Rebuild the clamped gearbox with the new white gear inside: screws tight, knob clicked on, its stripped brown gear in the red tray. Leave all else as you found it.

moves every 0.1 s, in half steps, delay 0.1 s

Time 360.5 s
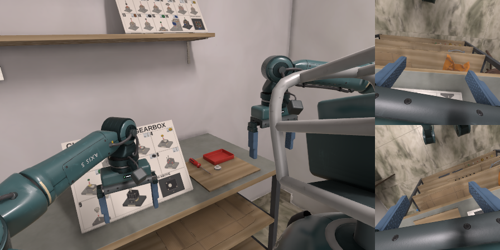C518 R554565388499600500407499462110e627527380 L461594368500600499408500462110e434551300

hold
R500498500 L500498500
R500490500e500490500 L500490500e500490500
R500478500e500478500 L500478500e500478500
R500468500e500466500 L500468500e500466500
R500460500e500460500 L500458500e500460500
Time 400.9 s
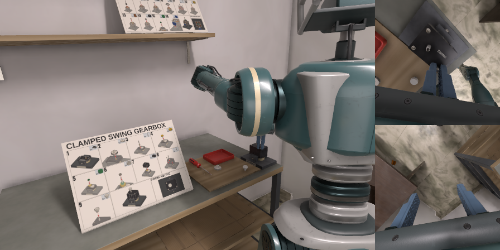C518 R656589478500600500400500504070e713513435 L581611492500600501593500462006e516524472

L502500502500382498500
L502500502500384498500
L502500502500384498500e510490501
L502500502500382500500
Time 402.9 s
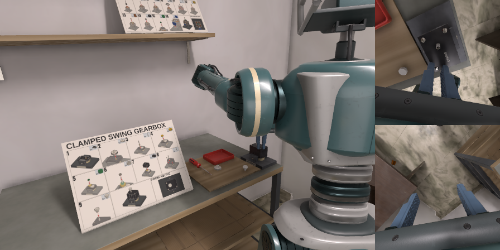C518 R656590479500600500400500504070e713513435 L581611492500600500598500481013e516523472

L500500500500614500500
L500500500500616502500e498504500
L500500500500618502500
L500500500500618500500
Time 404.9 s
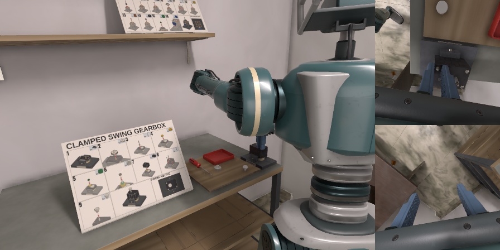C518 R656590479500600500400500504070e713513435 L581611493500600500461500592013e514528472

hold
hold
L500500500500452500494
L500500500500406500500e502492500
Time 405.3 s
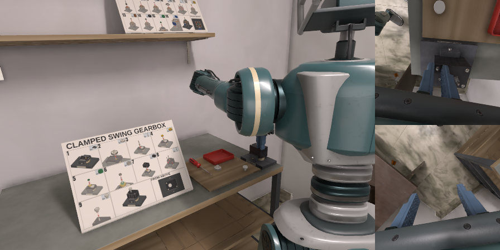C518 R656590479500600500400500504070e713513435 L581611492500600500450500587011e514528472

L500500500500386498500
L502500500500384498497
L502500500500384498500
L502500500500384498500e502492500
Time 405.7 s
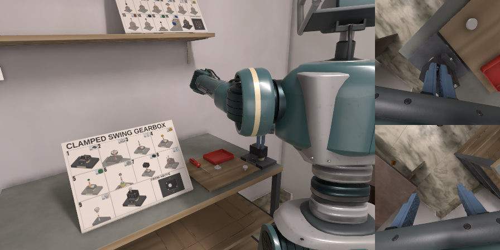C518 R656589479500600500400500504070e713513435 L581611493500600501402500521006e514527472

L502500500500384498500
L502500500500384498500
L502500500500384498500
L502500500500384498500
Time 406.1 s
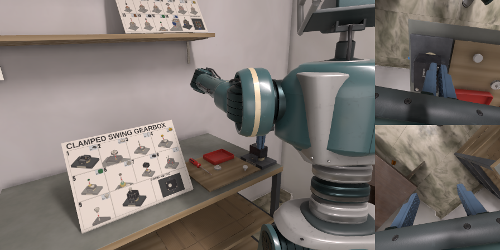C518 R656590479500600500400500504070e713513435 L581611493499600501420500440006e515526472

L502500500500384498500e502494500
L502500500500382496500
L502502500502384496500
L502502500500382498500
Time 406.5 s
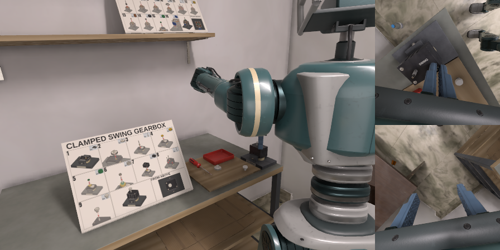C518 R656589478500600500400500504070e713513435 L581611492500600500491500400006e515525472

L502502500500384498500e508492501
L502502500500384498500
L502502500500382498500
L502502502500384498500
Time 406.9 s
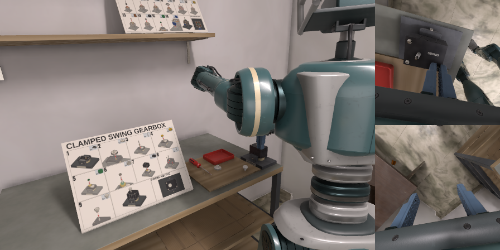C518 R656589478500600500400500504070e713513435 L581611492500600500569500428006e516524472

L502502502500384498500
L502502502502382498500e504490500
L502502502500382498507
L502502502500382498500
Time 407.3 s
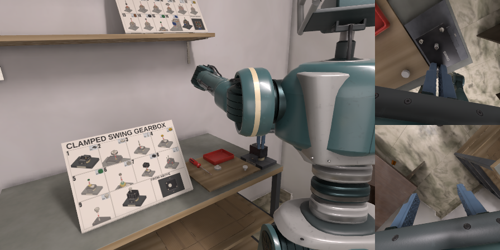C518 R656589478500600500400500504070e713513435 L581611492500600501600500493006e516523472

L502502502500382498500
L502502502500384498500e506488500
L502502502500384498500
L502502502500384500500
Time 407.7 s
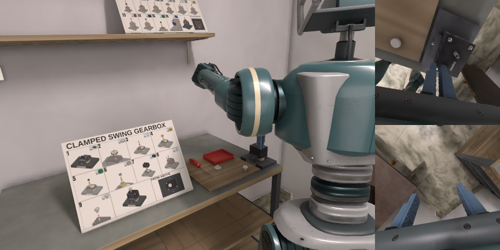C518 R656590478500600500400500504070e713513435 L581611492500600500563500578006e517521472

L502502502500382500500
L502502500500390498500
L500502500500430498500
L500502500500482498510
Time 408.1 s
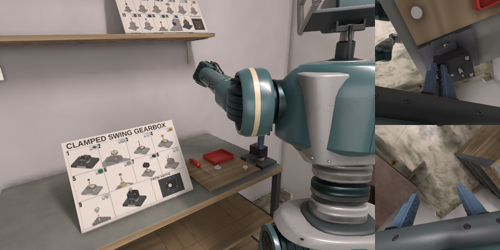C518 R656589478500600500400500504070e713513435 L581611492500600500499500600006e518520472

L500502500500542500507
L500500500500590502500
L500500502500612502500
L500500502500618500500e498504500
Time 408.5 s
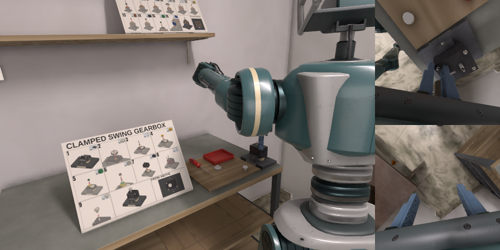C518 R656589478500600500400500504070e713513435 L581611492500600500537500593013e518521472

L500500500500616500500
L498500500502616502500
L500500500502618502500
L500500500500616502500
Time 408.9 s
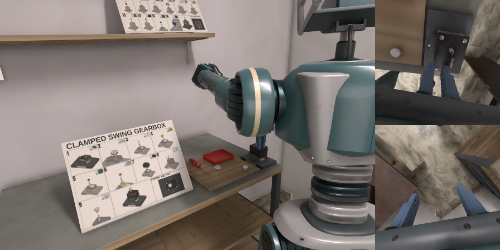C518 R656589479500600500400500504070e713513435 L581611493500600501597500524013e517523472

L500500500500616502500
L500500500500618502500e498502500
L500500500500618500500
L500500500500618500500
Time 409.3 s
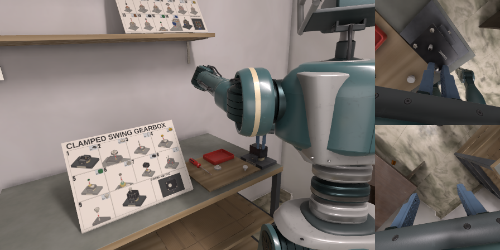C518 R656589479500600500400500504070e713513435 L581611492500600501582500443013e516524472

L500502500500616502500
L500500500500616502500
L500500500500618502500e500500500
L498500502500616502500
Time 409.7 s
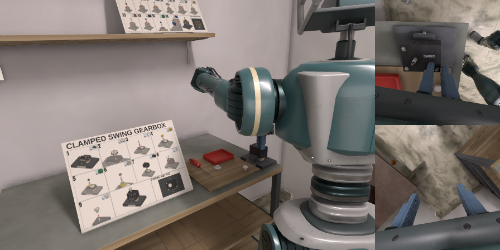C518 R656590478500600500400500504070e713513435 L581611492500600501512500401013e515525472

L500500500500618502500
L500500500500618500500
L500500500500616500500
L500500500500616502500e500500500
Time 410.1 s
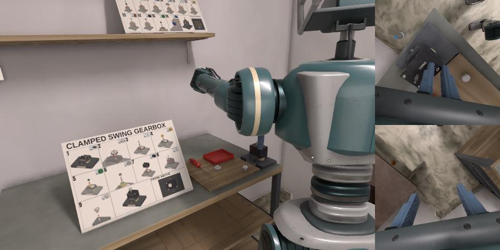C518 R656590479500600500400500504070e713513435 L581611493501600501434501425013e514526472

L500500500500618502500
L500500500500618502500
L500500500500618502500
L500500500500616502500
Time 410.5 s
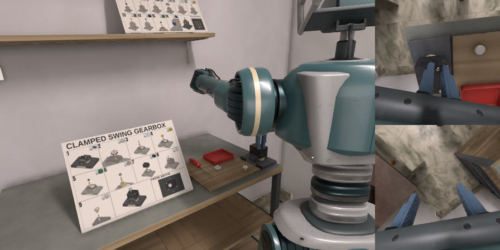C518 R656590479500600500400500504070e713513435 L581611493500600501400500490013e514527472

L500500500500616502500e502496500
L500500500500616502500
L502500500500618502500
L500500500500610502500
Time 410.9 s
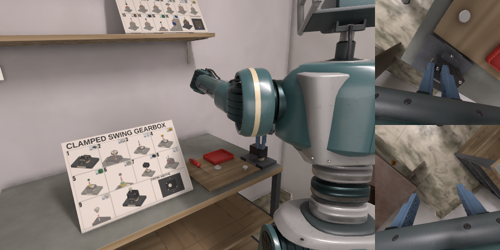C518 R656590478500600500400500504070e713513435 L581611492500600501427499569013e515527472

L500500500500568500500
L500500500500526500500
hold
hold
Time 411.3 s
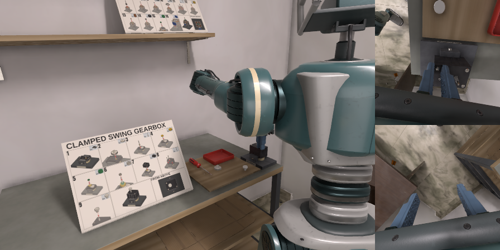C518 R656589479500600500400500504070e713513435 L581611493500600501461499592013e514528472

L500500500500452500494
L500500500500404498500e502492500
L500500500500384498500
L500500500500384498497
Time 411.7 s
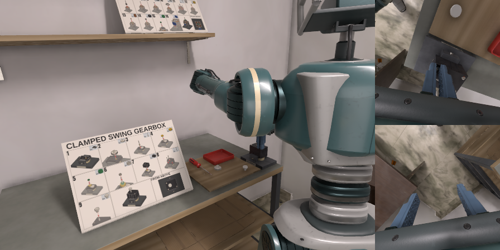C518 R656590478500600500400500504070e713513435 L581611493500600501419500559007e514527472

L500500500500384498500
L502500498500382498500
L502500498498384498500e502492500
L502500498498384498500
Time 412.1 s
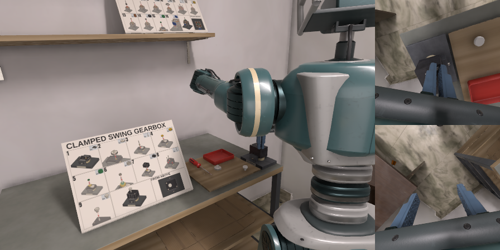C518 R656590479500600500400500504070e713513435 L581611493500600501402500479006e515526472

L502500498500384498500
L502500500500384498500
L502500500500384498500
L502500500500382498500
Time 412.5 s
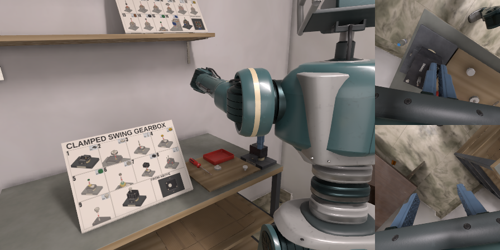C518 R656589478500600500400500504070e713513435 L581611493500600500451500413006e515526472

L504500500500382498500e502492500
L504500500502382498500
L504500500502382498500
L504500500500384496500
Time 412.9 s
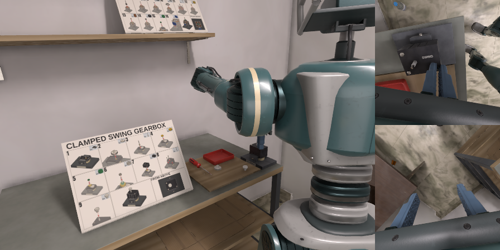C518 R656589478500600500400500504070e713513435 L581611492499600501534501406006e516525472

L504500500500384496500e502492500
L502500502500384498500
L502500502500384498500
L502502502502384498500
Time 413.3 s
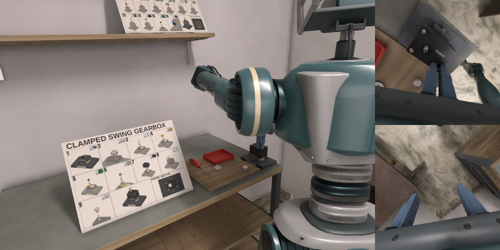C518 R656590478500600500400500504070e713513435 L581611492500600500593500463006e516524472

L502502502502384498500e504492500
L502502502500382498500
L502502502500382498500
L502502502500384498500
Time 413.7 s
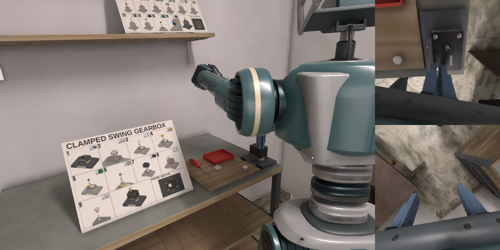C518 R656590478500600500400500504070e713513435 L581611492500600500593500536006e516523472

L502502502500386498500e506488500
L502502502500384498500
L500502502500384498500
L500502502500390498500
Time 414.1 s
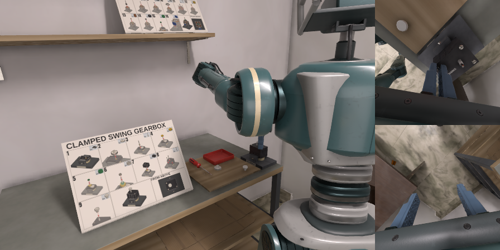C518 R656589478500600500400500504070e713513435 L581611492500600500525500597006e518520472

L500502500500430500500
L500502500500480500507
L500502500500544500500
L500500500500590500500
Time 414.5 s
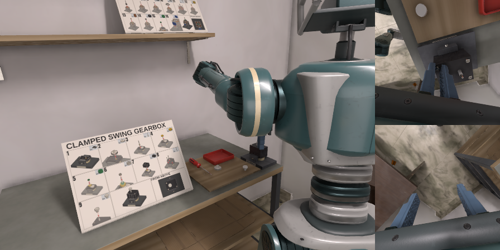C518 R656590479500600500400500504070e713513435 L581611492500600500508500600013e518520472

L500500500500612502500
L500500502500618502500e498504500
L500500502500618502500
L500500500500618502500
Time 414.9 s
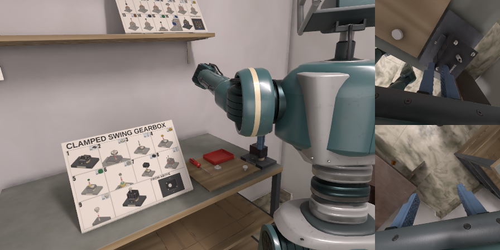C518 R656590479500600500400500504070e713513435 L581611493500600500579500561013e517522472

L500500500500616500500
L500500500500616500500e498504500
L500500500500614500500
L500500500500616502500
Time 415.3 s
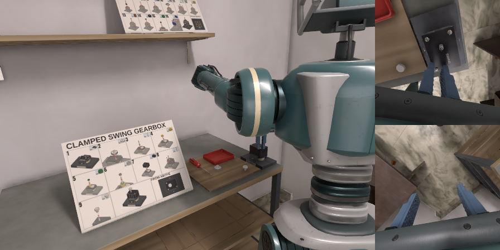C518 R656589479500600500400500504070e713513435 L581611493500600500600500492013e516523472

L500500500500616502500
L500500500500618500500
L500500500500616500500e498504500
L500500500500616500500
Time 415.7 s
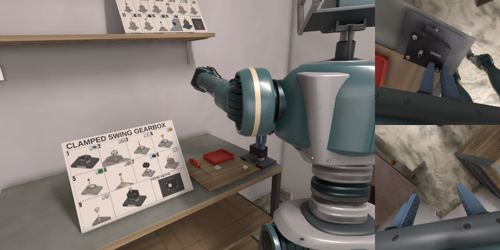C518 R656589479500600500400500504070e713513435 L581611492500600500552500414013e515525472

L500500500502618502500
L498502500500618502500
L500500500500616502500e500500500
L500500500500616500500
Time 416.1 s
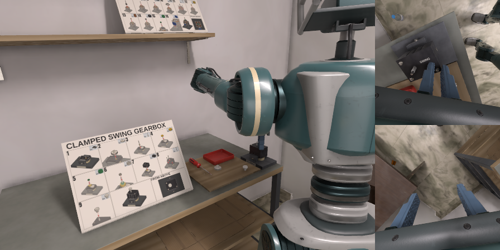C518 R656590479500600500400500504070e713513435 L581611492500600500469500405013e515526472

L500500500500616500500
L500500500500616502500
L500500500500616502500
L500500500500616502500e502496500
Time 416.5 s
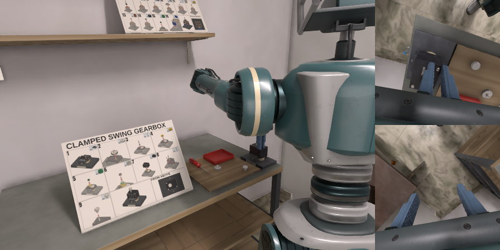C518 R656590479500600500400500504070e713513435 L581611493500600501413500451013e515527472

L500500500500616502500
L500500500500616502500
L500500500500616502500
L498500500500616502500
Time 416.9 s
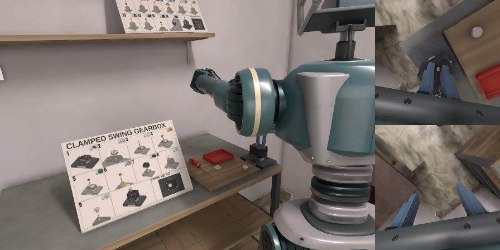C518 R656590479500600500400500504070e713513435 L581611493500600501409500542013e514527472

L500500500500618502500
L502500500500608500500e500500500
L500500500500568500500
L500500500500526500500
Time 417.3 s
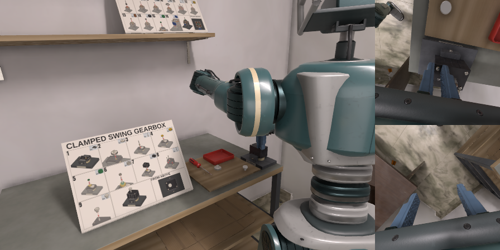C518 R656589479500600500400500504070e713513435 L581611493500600501459500591013e514527472

hold
hold
L500500500500452500494
L500500500500406500500
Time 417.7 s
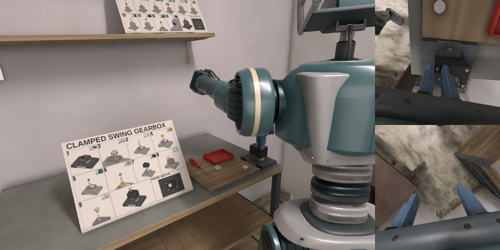C518 R656590479500600500400500504070e713513435 L581611493500600501458500591013e514527472

L500500500500386498500
L500500500500384498500e502494500
L502500500500382498500
L502500500498384498497
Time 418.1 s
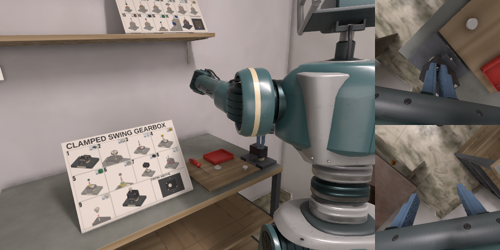C518 R656590478500600500400500504070e713513435 L581611493500600501402500521007e515527472

L502500500500384498500
L502500498500384498500e502492500
L502500500500382498500
L502500500500382498500
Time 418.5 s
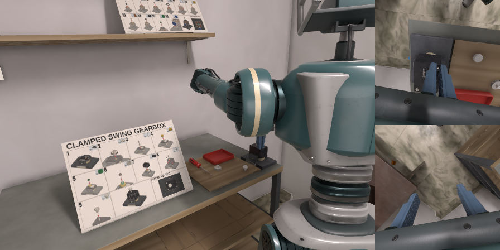C518 R656589479500600500400500504070e713513435 L581611493500600500420500440006e515526472

L502500500500384498500
L502500500500382498500e502494500
L502500500500384496500
L504500500502384498500
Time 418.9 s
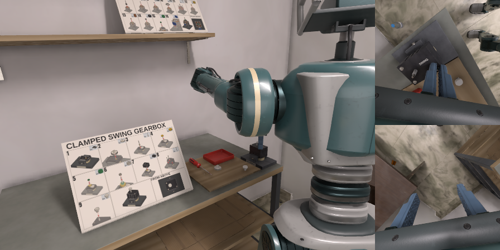C518 R656590478500600500400500504070e713513435 L581611492500600500492500400006e515525472

L504500500502384498500
L504500500500382498500e502492500
L502500500500382496500
L502500502500384498500
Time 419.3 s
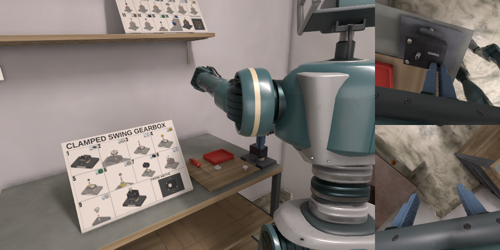C518 R656589479500600500400500504070e713513435 L581611492500600500562500421006e516525472

L502500502500384498500
L502500502500382498500e504492500
L502500502502384498500
L502502502502382498500
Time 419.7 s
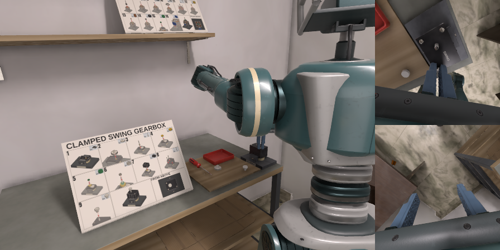C518 R656590478500600500400500504070e713513435 L581611492500600500600500505006e516523472

L502502502500384498500
L502502502500384498500e504490500
L502502502500386498500
L502502502500384498500
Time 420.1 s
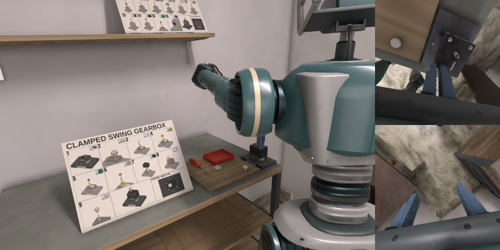C518 R656589478500600500400500504070e713513435 L581611492500600500563500577006e517521472

L500502502500382498500
L500502500500390498500
L500502500500432500500
L500502500500480500507
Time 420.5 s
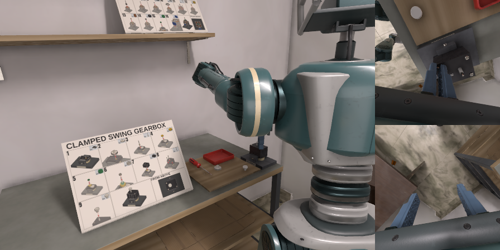C518 R656590478500600500400500504070e713513435 L581611492500600501497499600006e518521472

L500502500500542500500e502496500
L500500500500590500500
L500500500500612502500
L500500500500616502500
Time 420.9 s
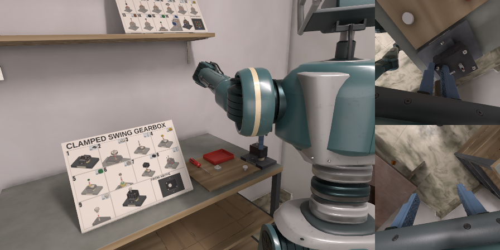C518 R656590479500600500400500504070e713513435 L581611492500600500546500589013e517521472

L500500502500618502500
L500500502500616500500
L500500500500616500500
L500500500500618502500e498504500
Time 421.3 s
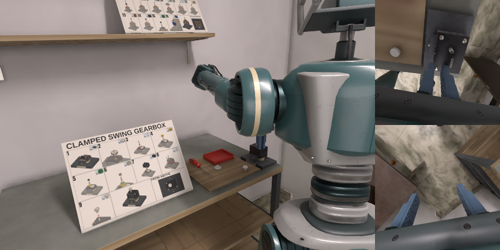C518 R656590479500600500400500504070e713513435 L581611493500600500597500524013e516523472

L500502500500618502500
L500500500500616502500
L500500500500616500500e494502498
L500500500500616500500
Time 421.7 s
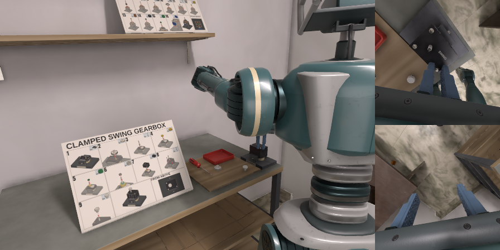C518 R656590479500600500400500504070e713513435 L581611492500600500588500452013e516524472

L500500500500616502500
L500500500500618502500
L500500500500618500500e498504500
L500500500500616500500
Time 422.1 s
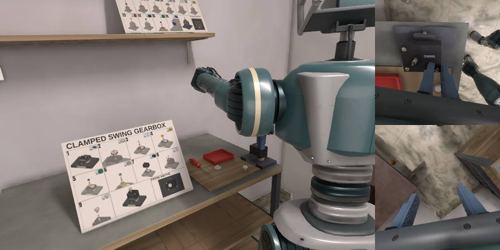C518 R656589479500600500400500504070e713513435 L581611493500600500511500401013e515525472

L500500500500616500500
L500500500500616502500
L498500500500618502500e500500500
L500500500500618502500
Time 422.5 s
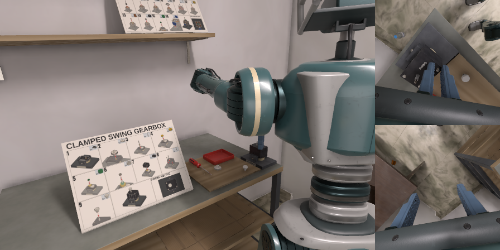C518 R656590479500600500400500504070e713513435 L581611492500600500433500426013e515526472

L500500500500616500500
L500500500500616500500
L498500500500614502500
L500500500500616502500e500500500
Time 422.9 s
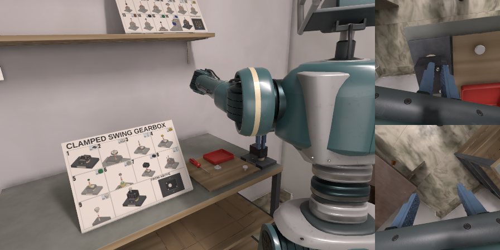C518 R656590479500600500400500504070e713513435 L581611493500600500400500500013e514527472

L502500500500618502500
L502500500500618502500
L500500500500616502500
L500500500500608500500e500500500
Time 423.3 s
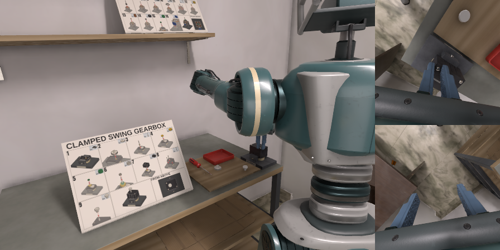C518 R656590479500600500400500504070e713513435 L581611492500600500427500569013e514528472

L500502500500568500500
L500500500500526500500
L500500500
hold
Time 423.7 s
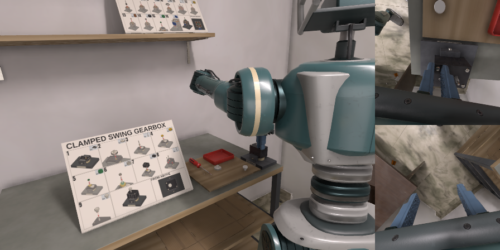C518 R656590479500600500400500504070e713513435 L581611493500600500461500592013e514528472

hold
L500500500500452500494
L500500500500406500500
L500500500500386498500e502494500
L500500500500382498500
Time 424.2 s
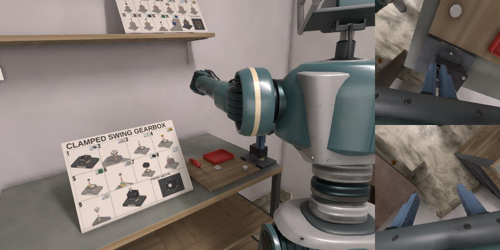C518 R656590479500600500400500504070e713513435 L581611493500600501419500559007e514527472

L500500498500384498500
L502500498500384498497
L502500498500384498500e506496502
L502500498498384498500
